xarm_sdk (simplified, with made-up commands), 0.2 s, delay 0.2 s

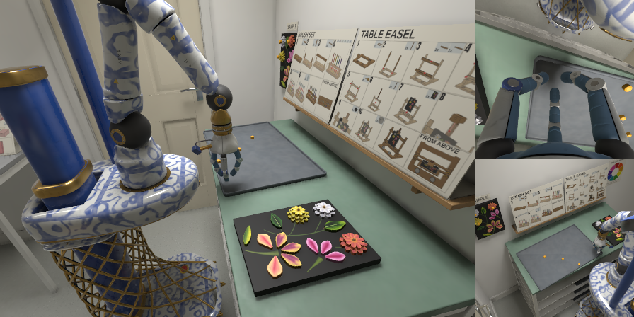R 325 -42 62, 0 -2 -100, 22 98 -1, 24, tips 0 -20 147, 17 10 147, -18 10 146. Base. Camera 260 -673 470, 14 86 -49, 98 -20 -6
arm.set_servo_cartesian([324.5, -42.0, 61.5, -179.2, 0.2, 167.5])
arm.set_gripper_position(143)
arm.move_thumb(0.0, -19.8, 146.7)
arm.move_index(17.5, 9.9, 146.5)
arm.move_middle(-17.5, 9.8, 146.2)
base.move(0.0, 0.0, 0.0)

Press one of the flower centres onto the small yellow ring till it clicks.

arm.set_servo_cartesian([318.1, 63.4, 61.1, -179.9, -0.1, 159.3])
arm.move_thumb(0.0, -20.2, 146.4)
arm.move_index(17.3, 9.8, 146.6)
arm.move_middle(-17.2, 9.8, 146.0)
base.move(0.0, -0.2, 0.0)
